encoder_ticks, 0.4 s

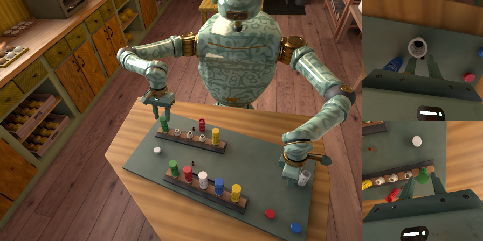R joints 113 54 -84 112 131 -118 -78, 519 -249 128, 18 -1 -98, -7 -100 0, 42. L joints 100 35 -82 72 117 -121 -27, 636 282 34, 4 17 -99, 97 -24 0, 28. Torso joints 211. Base. Camera 1092 89 808, -62 -27 -74, -29 95 -11
3339,2657,1095,3319,3537,708,1157,42,3185,2447,1111,2872,3383,674,1744,28,211,0,0,2048

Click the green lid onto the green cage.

3329,2662,1096,3330,3526,716,1157,42,3185,2447,1111,2872,3382,674,1744,28,211,0,0,2048
